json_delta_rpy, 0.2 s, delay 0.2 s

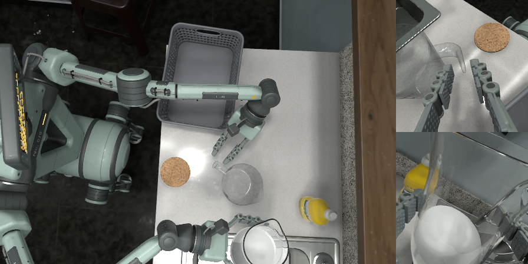R 800 -165 257, 97 2 -24, 11 -92 37, 108. L 661 54 122, -30 -64 -70, -91 42 0, 29. Camera 602 -30 1066, -3 14 -99, 98 20 0

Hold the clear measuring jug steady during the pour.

{"right": {"position": {"x": -12.4, "y": -0.5, "z": -14.8}, "rotation": {"roll": -6.6, "pitch": -0.6, "yaw": 0.0}, "grip": 0.84}, "left": {"position": {"x": -6.3, "y": -13.1, "z": -14.6}}}
